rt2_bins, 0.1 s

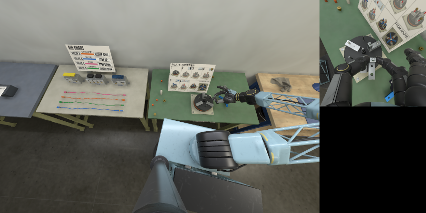R 562 -167 178, 30 55 -78, 91 -41 6, 11, tips 0 -18 175, 30 95 176, 0 16 178, -30 94 176. Camera -4 216 1072, 37 9 -92, 23 -97 0

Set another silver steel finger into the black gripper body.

0 123 134 127 128 128 129 255 128 128 128 128 128 128 128 128 128 128 128 128
